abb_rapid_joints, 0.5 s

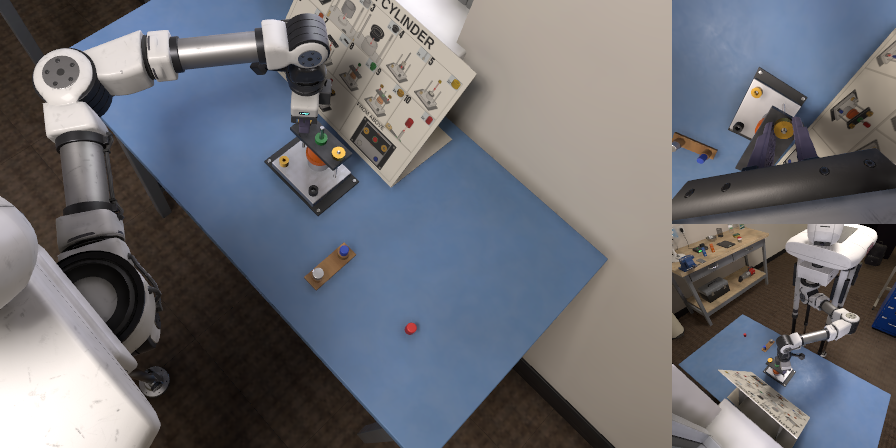R joints -67 99 84 102 81 93 10, 725 132 124, 1 0 -100, 71 70 1, 24. Torso joints 631. Base. Camera 304 -289 1021, 32 23 -92, 72 -69 8
MoveAbsJ [-67.1,98.6,84.4,102.1,80.6,93.1,9.8], vmax, fine, tool0;
g_MoveTo 24.1;
Set_torso [631.1];
Set_base [0.0,0.0,0.0];

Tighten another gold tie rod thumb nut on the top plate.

MoveAbsJ [-66.5,95.8,82.1,101.8,82.9,96.2,73.8], vmax, fine, tool0;
g_MoveTo 0.2;
